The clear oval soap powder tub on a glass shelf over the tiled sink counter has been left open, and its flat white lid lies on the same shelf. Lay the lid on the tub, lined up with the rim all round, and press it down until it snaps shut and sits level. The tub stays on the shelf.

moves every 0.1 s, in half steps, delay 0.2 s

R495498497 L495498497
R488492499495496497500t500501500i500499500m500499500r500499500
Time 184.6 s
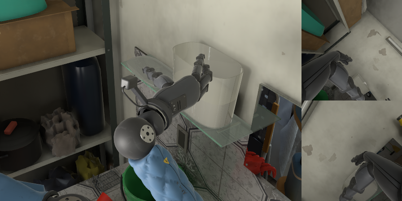C534 R515594417489500599599490511096t517487622i529606624m506607625r482607621e530663346 L392593462598496480480506402096t517513622i529394624m506393625r482393621e321663484

R475484504489490492500
R457476509483480486500t500502500i500499500m500499500r500497500
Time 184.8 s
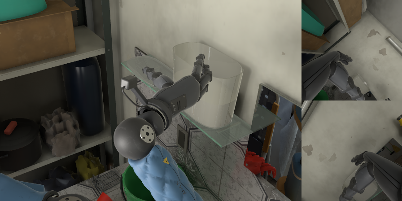C534 R514593417488502599599489512096t517488622i529605624m506607625r482607621e530662345 L392593462598496480480506402096t517513622i529394624m506393625r482393621e321663484

R440470512477470477500t500504501i500498501r500499500 L495498497
R440482517482462470500i500496501m500495500r500496500
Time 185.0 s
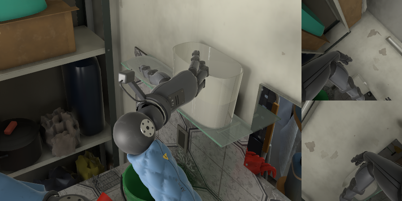C534 R510591418481509598597486520096t517489622i529605624m506606625r482605621e526657340 L392593462598496480480506402096t517513622i529394624m506393625r482393621e321663484

R451506517491458464500t500503501i500495501r500496500
R469526520498462467500t500504501i500495500m500495500r500495500
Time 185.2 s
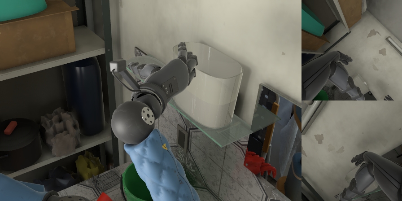C534 R502590420469520593591477535096t517491623i529603624m506605625r482604621e525653338 L391593462598496480480506402096t517513622i529394624m506393625r482393621e321663484

R484536523503472475500t500504501i500499500m500500501r500496500
R487540525502480480500t500511502i500497501m500498500r500498500
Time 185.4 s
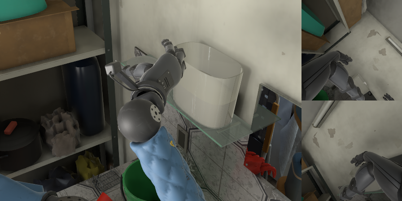C534 R498593422459525587581466548091t517493623i528599625m506601625r483600621e530658346 L391593462598496480480506402096t517513622i529394624m506393625r482393621e321663484

R484542530502482480500t500503500i500497500m500496500r500498500e536558644
R481552548503484478500r500498500e518564649 Le500500500
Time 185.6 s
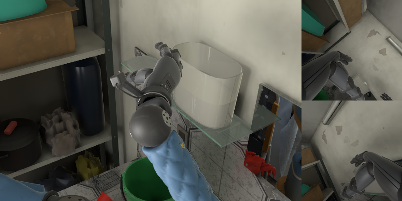C534 R498597424455527585575461553088t517495624i528599625m506601625r483599621e533661352 L392593463598496480480506402096t517513622i529394624m506393625r482393621e321663484

R482560568502486477500t500499499i500498499m500495500r500496500
R482558578500490478500t500505501i500498501m500498500
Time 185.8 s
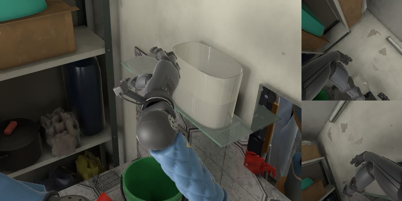C534 R496604430451531582567453558081t517499624i528595625m506598625r483597621e537671376 L392593462598496480480506402096t517513622i529394624m506393625r482393621e321663484

R483552581499492480500t500499500i500499500r500499500
R481548580498496479500t500502500i500498500m500499500r500498500
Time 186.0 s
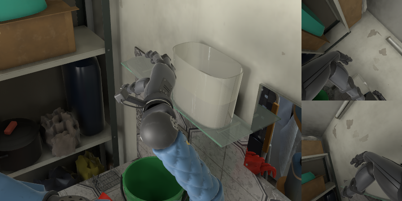C534 R495611440450535580560447560079t517500624i528595625m506595625r483595621e536679387 L392593463598496480480506402096t517513622i529394624m506393625r482393621e321663484

R480544581495498479500t500511500i500493500m500496500r500497500
R476542583494500481500t500500499i500499500m500497500
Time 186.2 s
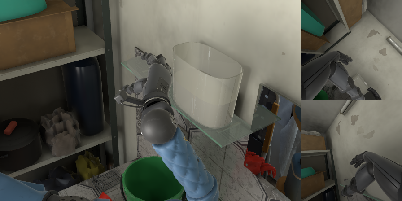C534 R493615447451538578555444562078t517500624i528594625m506596625r483595621e535681389 L392593463598496480480506402096t517513622i529394624m506393625r482393621e321663484

R475542585492504480500t500501500i500498500m500495500r500496500e494502525
R472542585492508477500t500506500i500496500e492492536
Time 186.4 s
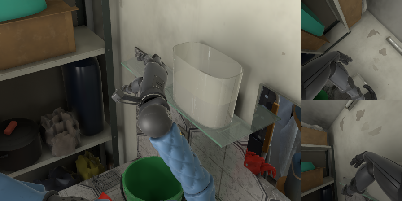C534 R491622459455545577550441564069t517506624i527590625m506593625r483592621e534685393 L392593462598496480480506402096t517513622i529394624m506393625r482393621e321663484

R471542584490512476500t500499500i500501500m500499500r500499500e490486546
R470542582487516476500t500499500i500501500m500499500r500498500
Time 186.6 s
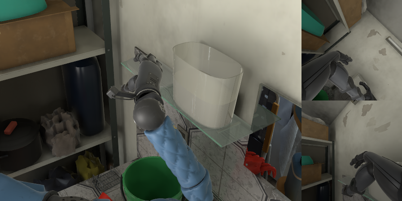C534 R489626466459550576547439565070t517504624i528590625m506591625r484590621e534685395 L392593462598496480480506402096t517513622i529394624m506393625r482393621e321663484

R472542583486520475500t500508500i500495500m500496500r500496500
R473542584485522473500t500501500i500498500m500497500r500497500
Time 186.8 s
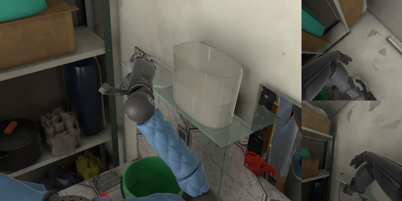C534 R486633478471559575544438565068t517505624i527590625m506590625r484590621e532682403 L392593463598496480480506402096t517513622i529394624m506393625r482393621e321663484

R477542586485522473500t500501500i500497500m500495500r500496500
R485542587484522474500t500501500m500499500
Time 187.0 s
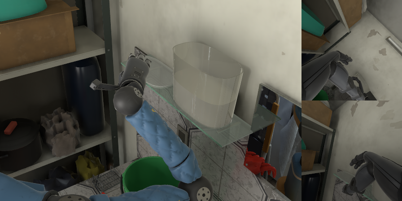C534 R484637486480564574543438565061t517509624i527587625m506588625r484587621e530681408 L392593463598496480480506402096t517513622i529394624m506393625r482393621e321663484

R495544587486524475500t500511499i500494499m500497499r500496500
R504542586486524475500t500500499i500499500m500497500r500498500
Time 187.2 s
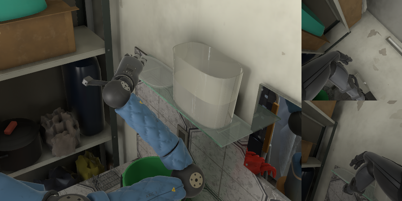C534 R482644498497571570542437566060t517509624i527586625m506585625r484585621e524679420 L391593463598496480480506402096t517513622i529394624m506393625r482393621e321663484

R511542586486522478500t500501500i500496500m500496500r500497500
R517542585486522478500t500506499i500495500m500496500
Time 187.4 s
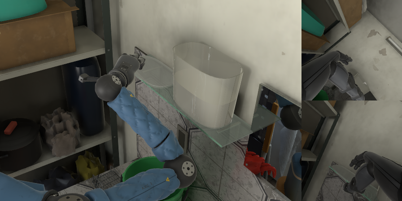C534 R483649508510575565542437566052t517514624i527583625m506584624r484583621e519678427 L391593463598496480480506402096t517513622i529394624m506393625r482393621e321662484

R518540579488520479500t500499500i500500499m500499500r500499500
R517530563493516483500t500499500i500499500m500499500r500499500e468494532
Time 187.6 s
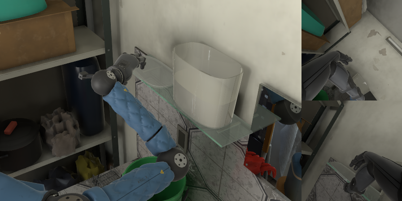C534 R485654518522577559542438566050t517514624i527581625m506581624r484582621e515678432 L391593463598496480480506402096t517513622i529394624m506393625r482393621e321662484

R512522542494512488500r500499500e478492521
R507508517
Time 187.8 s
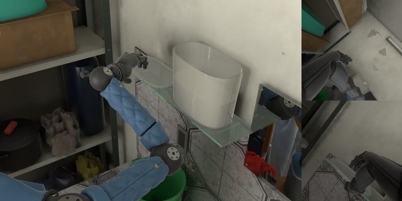C534 R488658526531578555542437566051t517514624i527581624m506581624r484581621e511677436 L391593463598496480480506402096t517513622i529394624m506393625r482393621e321662484

hold
hold
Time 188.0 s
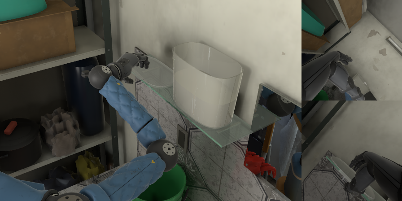C534 R488660528534578552542437566050t517513624i527580625m506580624r484581621e510676437 L391593463598496480480506402096t517513622i529394624m506393625r482393621e321662484

R501498496
hold
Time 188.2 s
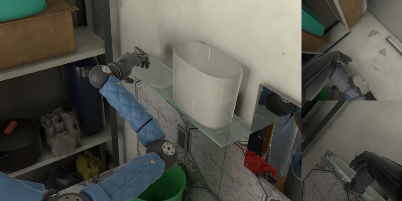C534 R489659528534578553542437565050t517513624i527580625m506580624r484581621e510676437 L391593462598496480480506402096t517513622i529394624m506393625r482393621e321662484

hold
R500496497
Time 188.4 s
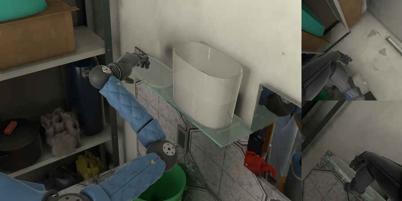C534 R489660528534578553542437565050t517513624i527580625m506580624r484581621e510677437 L391593462598496480480506402096t517513622i529394624m506393625r482393621e321662484

hold
R499494494
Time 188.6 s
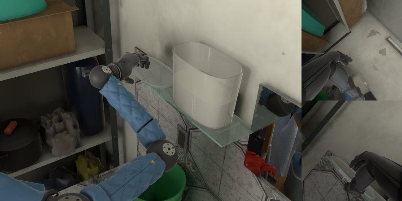C534 R489660528534578553542437566050t517513624i527580625m506580624r484581621e510677437 L391593463598496480480506402096t517513622i529394624m506393625r482393621e321662484

hold
hold
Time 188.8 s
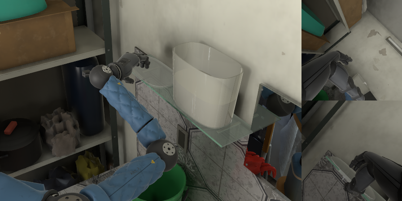C534 R489659528534578553542437565050t517513624i527580625m506580624r484581621e510676437 L391593463598496480480506402096t517513622i529394624m506393625r482393621e321662484

R511512505
R521524512501500498500
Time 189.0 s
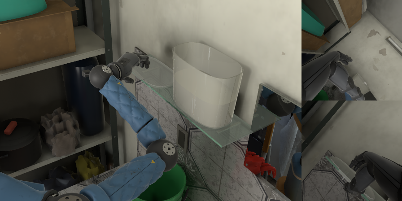C534 R489659528534578553542437565050t517513624i527580625m506580624r484581621e510676437 L391593463598496480480506402096t517513622i529394624m506393625r482393621e321662484

R522524510
R515518506500500500500
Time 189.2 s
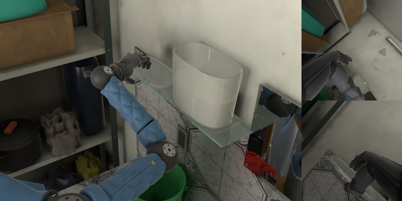C534 R491662530534578553542437565050t517513624i527580625m506580624r484581621e511678436 L391593463598496480480506402096t517513622i529394624m506393625r482393621e321662484

R507514500
R498510496
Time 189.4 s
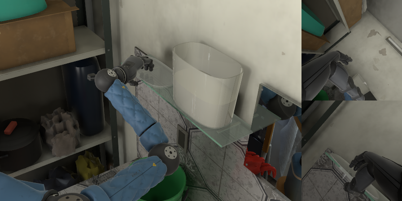C534 R493665531534578553542437565050t517513624i527580625m506580624r484581621e511680435 L392593463598496480480506402096t517513622i529394624m506393625r482393621e321662484

R490504493
R485504490m500498500
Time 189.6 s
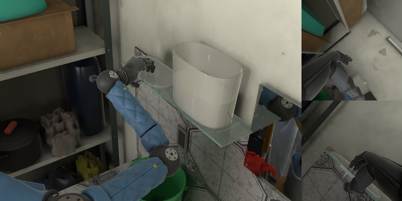C534 R493666531535577553542437565051t517513624i527580625m506582625r484581621e512680435 L391593463598496480480506402096t517513622i529394624m506393625r482393621e321662484

R476502486
R471502482
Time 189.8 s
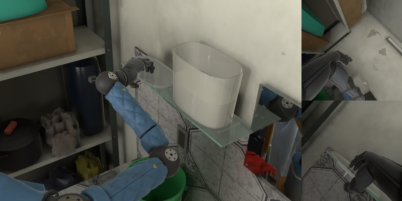C534 R492666530535577553542436565052t517513624i527581625m506583625r484581621e511681435 L391593462598496480480506402096t517513622i529394624m506393625r482393621e321662484

R471502482i500498500m500496500
R477500484500500500500i500499500m500499500r500498500
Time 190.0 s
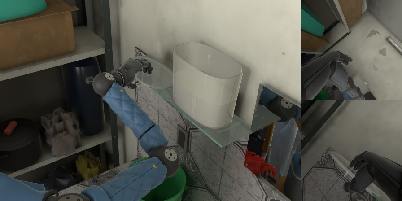C534 R489666528535577553542436565052t517513624i527581625m506583625r484581621e511681436 L391593463598496480480506402096t517513622i529394624m506393625r482393621e321662484

R485494490505500496500t500507499i500496499m500497499r500496500
R492488494513500492500m500498499
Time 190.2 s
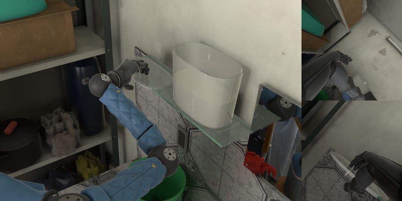C534 R487666527535577554542436565052t517513624i527581625m506582625r484580621e510681436 L391593463598496480480506402096t517513622i529394624m506393625r482393621e321662484

R495488497522500486500t500507500i500496500m500498500
R495494497528500481500t500506500i500496500m500497500r500496500e512516486
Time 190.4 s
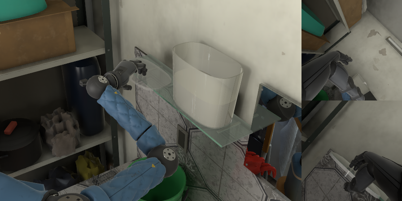C534 R486665527537573557540432561045t517518623i526578624m506580624r485577621e511682436 L391593463598496480480506402096t517513622i529394624m506393625r482393621e321662484

R493498495531498480500t500499500i500499500m500499500r500498500
R495502497531498480500t500501500i500496500m500495500r500495500
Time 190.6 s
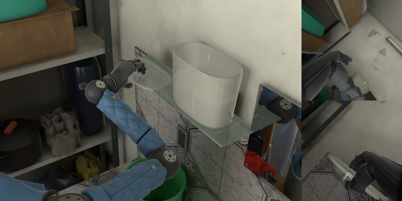C534 R486664527542564564534423554040t517521623i526576624m506579624r485576621e512683434 L391593463598496480480506402096t517513622i529394624m506393625r482393621e321662484

R494502498532500478500i500496500
R494504498534500480500t500503500m500496500r500495500
